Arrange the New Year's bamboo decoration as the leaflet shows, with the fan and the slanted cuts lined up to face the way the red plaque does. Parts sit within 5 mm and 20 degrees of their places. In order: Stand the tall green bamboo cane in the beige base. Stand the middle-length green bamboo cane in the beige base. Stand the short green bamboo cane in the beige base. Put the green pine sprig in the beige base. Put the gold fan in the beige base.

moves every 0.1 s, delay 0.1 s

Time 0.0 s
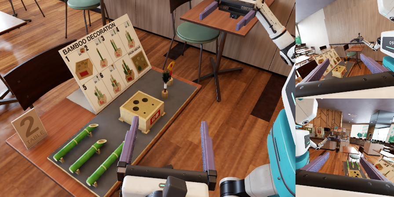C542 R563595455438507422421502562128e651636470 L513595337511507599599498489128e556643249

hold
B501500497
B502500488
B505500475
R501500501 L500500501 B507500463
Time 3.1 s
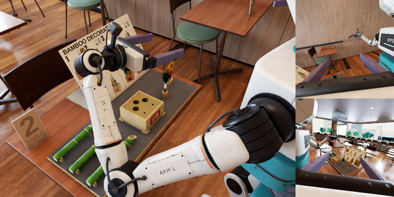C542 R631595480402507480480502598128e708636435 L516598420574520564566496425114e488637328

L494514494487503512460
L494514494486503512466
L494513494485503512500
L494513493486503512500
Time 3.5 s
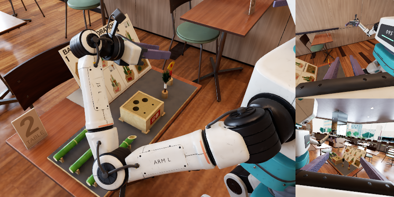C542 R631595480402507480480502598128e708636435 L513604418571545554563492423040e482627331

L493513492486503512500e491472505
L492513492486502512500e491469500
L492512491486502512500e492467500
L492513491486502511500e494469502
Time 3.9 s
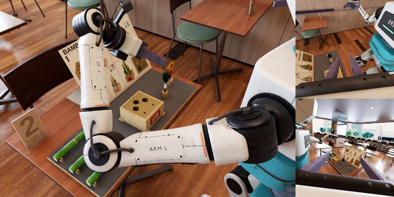C542 R631595480402507480480502598128e708636435 L510610415563567539562486423040e478615334

L491512490486502511500e496472502
L490512489486501512500e497472503
L490512489486501512500e499474505
L489512488486501512500e499477506
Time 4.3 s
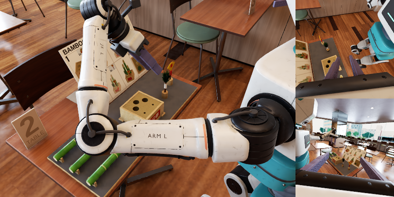C542 R631595480402507480480502598128e708636435 L506615410551583520563480425040e476602335

Re500501500 L488513487486501512500e500476505
L487514486485500512500e501479503
L486512485485499511500e502477505
L485514483486499511500e502480502
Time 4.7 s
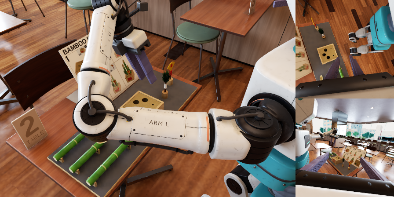C542 R631595481402507480480502598128e708635435 L501621405536593500566474429040e477592337

L484515481486499511500e502482500
L483516480485499511500e503480501
L481518479485499512500e504480502
L479519477486499512500e503485500
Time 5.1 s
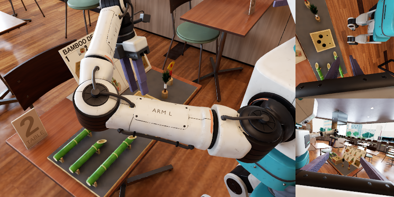C542 R631595480402507480480502598128e708635435 L494628396521595479572470437040e478583338

L477522474486498512500e502490499
L475527473486498512500e502491498
L475531473487499513500e503488500
L475534472489501514500e503488500
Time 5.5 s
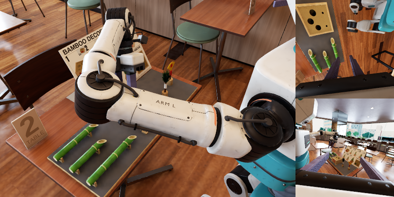C542 R631595480402507480480502598128e708636435 L485638385505591459579471446040e479578338

L475537472490502515500e501498501
L476539474492502515500e498509501
L478540477493502515500e497513503
L481537481495503515500
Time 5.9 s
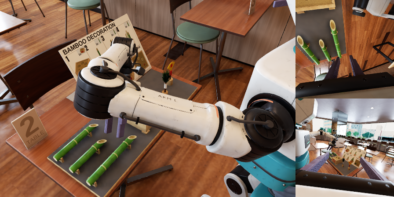C542 R631595481402507480480502598128e708636435 L474654373486582445583480448040e479577338

L485533485496504514500
L489525489498503510500e497517502
L492518493499502507500e498513501
L496511496500501505500
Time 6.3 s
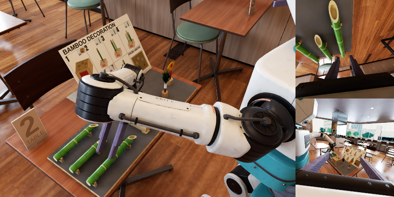C542 R631595481402507480480502598128e708635435 L467668366468574440584492446040e478583340

L498505498
hold
hold
hold
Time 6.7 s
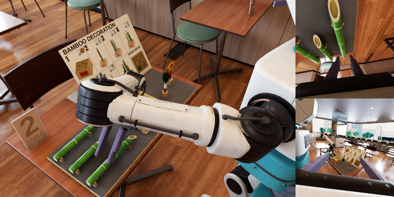C542 R631595480402507480480502598128e708636435 L466671365464572441583496445040e478585341

L499510499
L497521498500501500500
L496525498
L497523498500501500500
